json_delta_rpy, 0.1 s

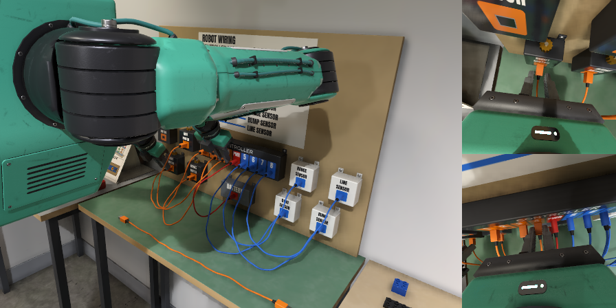R 646 38 999, 56 0 -83, 0 -100 0, 15. L 634 315 896, 57 0 -82, -1 -100 0, 22. Base. Camera -146 -589 1385, 75 57 -35, 62 -79 5

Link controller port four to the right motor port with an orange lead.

{"right": {"position": {"x": -0.5, "y": -0.1, "z": 0.0}, "grip": 0.27}}
